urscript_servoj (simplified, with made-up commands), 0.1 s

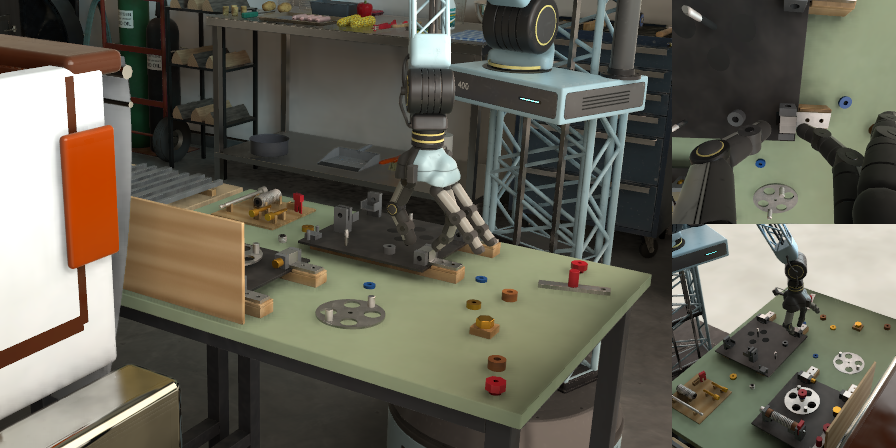R joints -11 45 21 112 -30 28 -58, 596 282 72, -1 2 -100, -34 94 2, 34, tips 0 -30 176, 30 121 161, 0 27 178, -30 123 158. Torso joints 572. Base. Camera 1804 1549 674, -59 -75 -32, -79 61 2
servoj([-0.1871, 0.7833, 0.3597, 1.9594, -0.5169, 0.4836, -1.0085])
rq_move(198)
set_thumb([0.000, -0.030, 0.176])
set_index([0.030, 0.121, 0.161])
set_middle([0.000, 0.027, 0.178])
set_ring([-0.030, 0.123, 0.158])
set_torso([0.572])
set_base([0.000, 0.000, 0.0000])

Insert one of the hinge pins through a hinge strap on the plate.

servoj([-0.1022, 0.7354, 0.3857, 2.0042, -0.5113, 0.4589, -1.0599])
rq_move(210)
set_thumb([0.000, -0.025, 0.176])
set_index([0.030, 0.125, 0.157])
set_middle([0.000, 0.022, 0.178])
set_ring([-0.030, 0.124, 0.157])
